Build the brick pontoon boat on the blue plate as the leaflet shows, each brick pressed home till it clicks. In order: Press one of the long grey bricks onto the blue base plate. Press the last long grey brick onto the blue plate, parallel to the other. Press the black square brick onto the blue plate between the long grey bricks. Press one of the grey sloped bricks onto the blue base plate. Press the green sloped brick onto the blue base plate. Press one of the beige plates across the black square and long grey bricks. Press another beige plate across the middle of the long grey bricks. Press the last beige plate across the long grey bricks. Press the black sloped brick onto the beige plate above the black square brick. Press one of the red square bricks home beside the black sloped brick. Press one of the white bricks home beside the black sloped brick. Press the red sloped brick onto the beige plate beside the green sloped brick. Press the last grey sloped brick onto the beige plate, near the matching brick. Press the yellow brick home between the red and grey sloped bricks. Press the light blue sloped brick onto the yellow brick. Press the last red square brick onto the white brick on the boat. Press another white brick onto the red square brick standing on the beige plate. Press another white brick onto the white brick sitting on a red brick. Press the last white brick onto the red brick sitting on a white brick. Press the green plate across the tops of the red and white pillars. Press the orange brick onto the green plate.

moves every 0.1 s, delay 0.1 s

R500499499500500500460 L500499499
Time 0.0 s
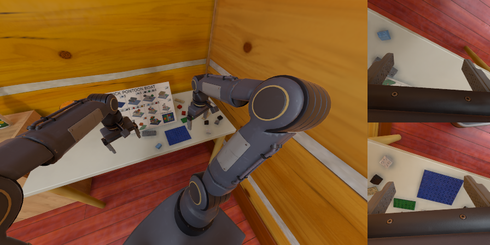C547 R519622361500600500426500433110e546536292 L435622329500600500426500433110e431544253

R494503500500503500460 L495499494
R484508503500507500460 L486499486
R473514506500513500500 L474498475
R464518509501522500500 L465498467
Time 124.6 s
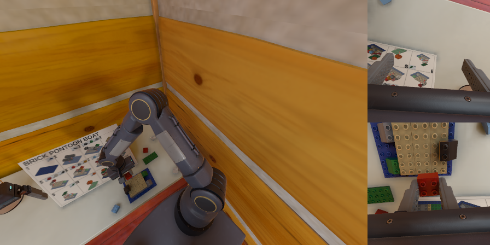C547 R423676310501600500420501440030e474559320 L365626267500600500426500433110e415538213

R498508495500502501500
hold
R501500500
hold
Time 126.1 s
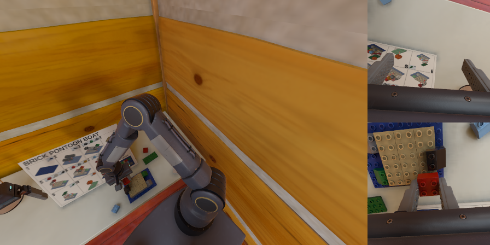C547 R421681307500600500418500443030e469562318 L365626267500600500426500433110e415538213

R501507499
R502506499
R502506499500499500500
R501505500
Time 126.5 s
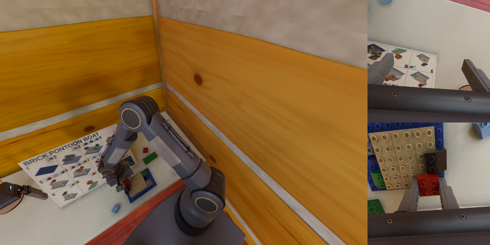C547 R421684307500600500418500443030e468563318 L365627267500600500426500433110e415538213

R501504500
R501504500
R501505500
R501508500
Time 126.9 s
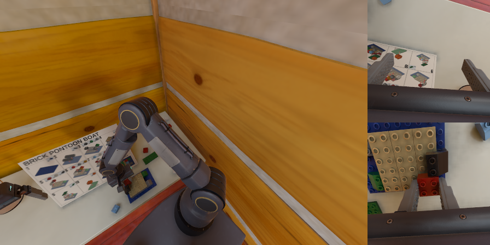C547 R421686307500600500419500442030e467565318 L365626267500600500426500433110e415538214

R502510500
R502510500
R502510500
R502509500
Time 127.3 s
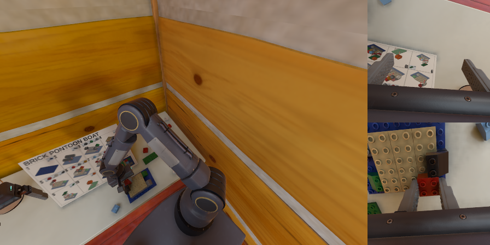C547 R421687307500600500418500442030e466565318 L365627267500600500426500433110e414538214

R502505500
R502501500e501502504
R502500500
hold
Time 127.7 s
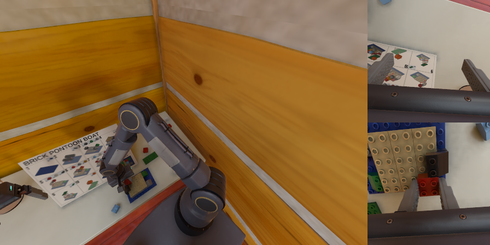C547 R421686307500600500419500442030e467565318 L365627267500600500426500433110e415538214

hold
hold
R501499499500500500513
hold
hold
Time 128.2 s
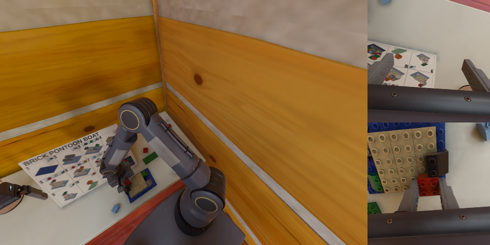C547 R421686307500600500419500442034e467565318 L365626267500600500426500433110e415538213

R501499500
hold
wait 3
R501488500500500500508
R502477502
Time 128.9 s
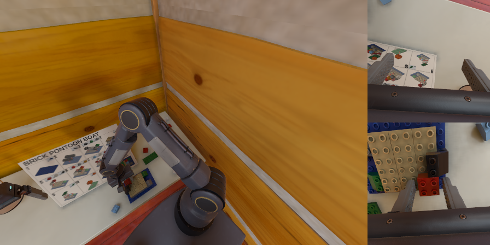C547 R421686307500600500419500442043e468564319 L365627267500600500426500433110e415538213

R505475512
R509479525501501501500
R513485540501502501500
R517492553502502501500
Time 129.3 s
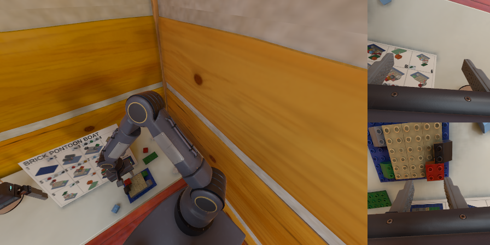C547 R423677312500600501418500442051e474559321 L365627267500600500426500433110e415538213

R519498559502502502500
R519501560503502502500
R520502561503502502500e523506524
R519502558503502502500e522508524
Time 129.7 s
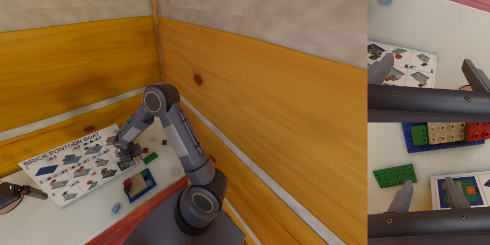C547 R431676340497600504416500445051e487560333 L365627267500600500426500433110e415538213

R519502559503502502500
R519502560503502502500
R519502558503503502500
R520502560503503501500
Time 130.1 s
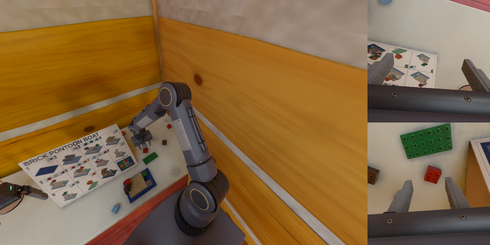C547 R438677362495600507415499447051e494563339 L365627267500600500426500433110e414538213

R518502558503502501500
R518501558503502502500
R519501559504502502500
R519502558504502502500
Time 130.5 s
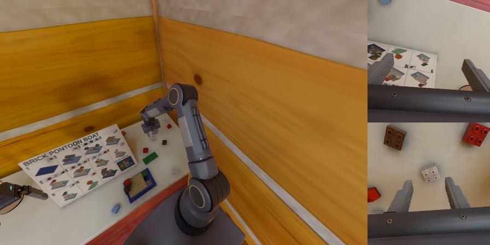C547 R447678389493599511413500451051e501570347 L365627267500600500426500433110e415538213

R518502558503502502500
R519502559503502501500
R518503558503502501500
R518504556504503502500
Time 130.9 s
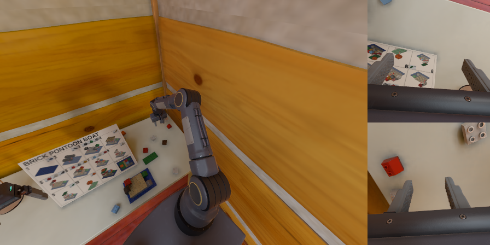C547 R455679414491598516412500453051e505581355 L365627267500600500426500433110e414538213

R515508548
R512511539503502501500
R508514526
R504513513502501501500
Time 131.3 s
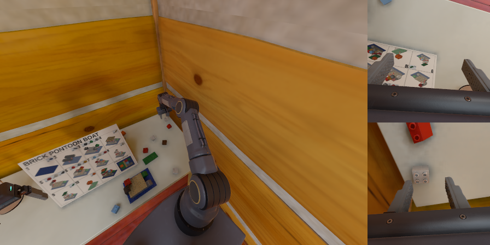C547 R463684437490597520410500456051e504601361 L365627267500600500426500433110e414538213

R502508505
hold
hold
hold
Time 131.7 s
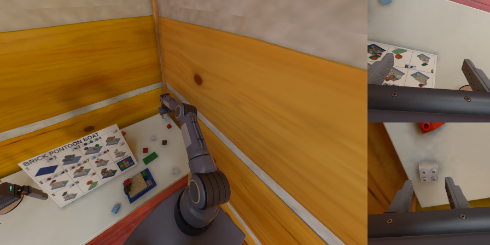C547 R463687440490597521410500457051e504604361 L365627267500600500426500433110e414538213

hold
hold
R499498498
hold
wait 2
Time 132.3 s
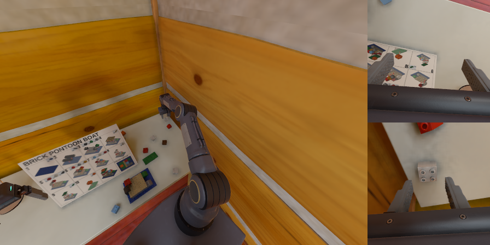C547 R463687439490597521410500457051e504604361 L365627267500600500426500433110e414538213

R501507498500501500500
R501515498500502500500
R501517498
R501513499501501500500
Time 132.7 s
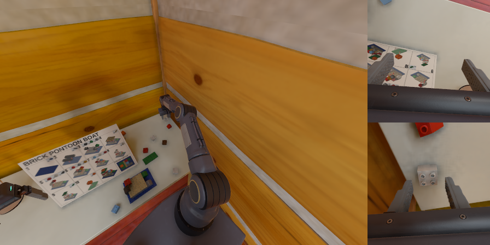C547 R463691439490597521409500458051e503607361 L365627267500600500426500433110e414538213

R501507499
hold
hold
R500499499500500500460
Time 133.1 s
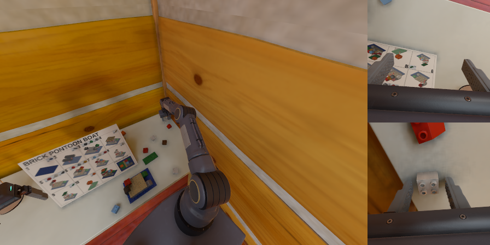C547 R463694439490597522409500459051e503608361 L365627267500600500426500433110e414538213

R500499499500500500460
R500499499500500500460
R501498499500500500460
R501499499500500500469
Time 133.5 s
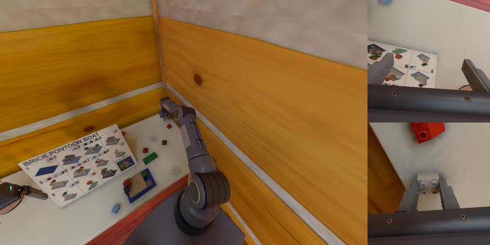C547 R463694439490597522409500459031e503608361 L365627267500600500426500433110e414538213

hold
R500499499
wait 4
R500488495
R498477489e509476499
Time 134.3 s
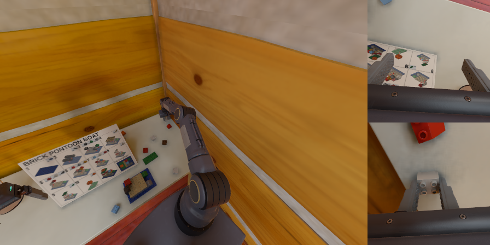C547 R463694439490597522409500459030e503608361 L365627267500600500426500433110e414538213

R494475474e513462495
R491479457500499500500e509451490
R489484445500498500500e504448484
R488489438499497500500e499453482
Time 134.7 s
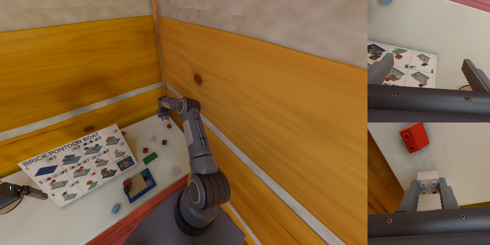C547 R460684426490597523409501458030e507585357 L365626267500600500426500433110e414538213

R487494437499497500500e495462481
R487494437499498500500
R487495436499498500500
R487494437499497500500
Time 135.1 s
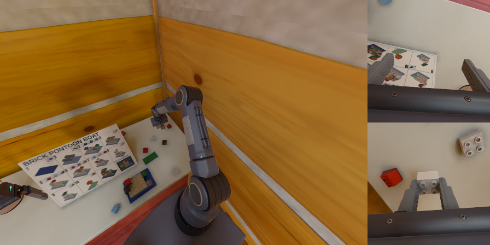C547 R455681402489597522411500455030e505572350 L365626267500600500426500433110e414538213

R486494436499497500500
R487494438500498500500
R487494436500497500500
R487494438500497499500
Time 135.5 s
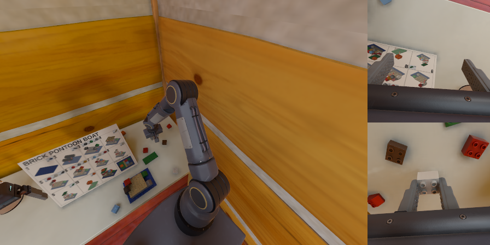C547 R448679372488597522413500451030e495558335 L365626267500600500426500433110e415538213

R487494438499498499500
R487495438499498500500
R487495436500497500500e480487465
R487494437500497500500e481489464
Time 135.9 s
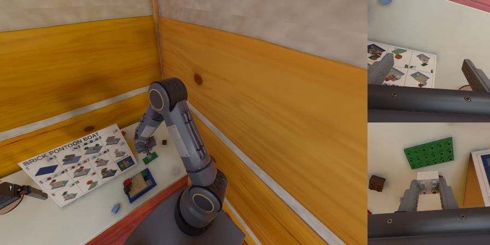C547 R441676345487597521414500448030e486551319 L365626267500600500426500433110e415538213

R487494438499498500500
R487494438499498500500
R488495439500497500500
R488497440500497500500
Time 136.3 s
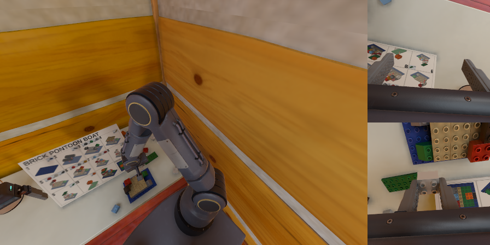C547 R435674318487597520417500445030e478547302 L365627267500600500426500433110e415538213

R489502446
R491506455499498500500
R495511471
R497513485
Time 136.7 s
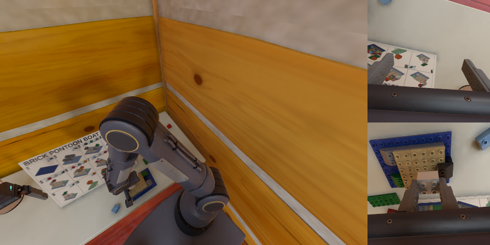C547 R430676297487597519418500442030e472549289 L365627267500600500426500433110e415538214

R499508494
R500503498
hold
hold
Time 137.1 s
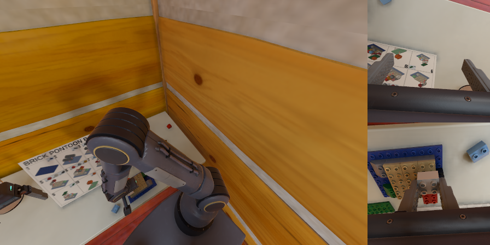C547 R430679294486597519418500442030e469550287 L365627267500600500426500433110e415538214

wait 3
R503500500
R503500501
hold
hold
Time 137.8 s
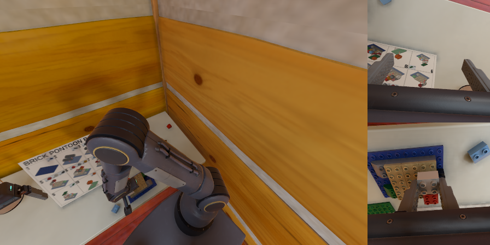C547 R430679294486597519418500442030e470550287 L365627267500600500426500433110e415538214

hold
R501502499501499500500
R502505498
R502507499
